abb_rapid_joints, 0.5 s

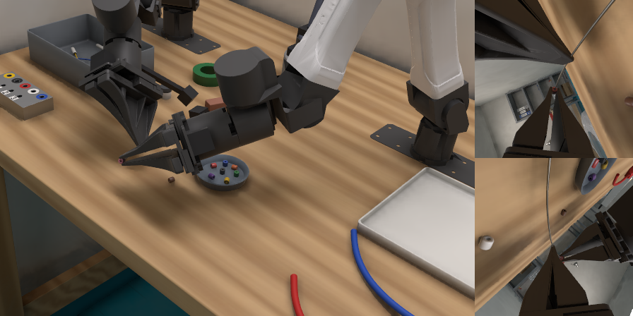R joints 33 21 124 -24 76 36, 434 18 39, 57 65 -50, -31 73 60, 0. L joints 23 22 134 -48 80 58, 486 49 53, 80 -52 -31, 3 55 -84, 7. Camera 956 615 556, -65 -52 -56, -67 74 9
T_ROB_R: MoveAbsJ [32.6,20.5,123.8,-23.5,75.9,35.9], vmax, fine, tool0;
T_ROB_R: g_MoveTo 0.0;
T_ROB_L: MoveAbsJ [22.8,22.4,133.9,-48.0,80.2,58.3], vmax, fine, tool0;
T_ROB_L: g_MoveTo 6.8;

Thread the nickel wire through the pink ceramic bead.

T_ROB_L: MoveAbsJ [22.8,22.4,133.9,-48.0,78.6,55.7], vmax, fine, tool0;
T_ROB_L: g_MoveTo 4.5;
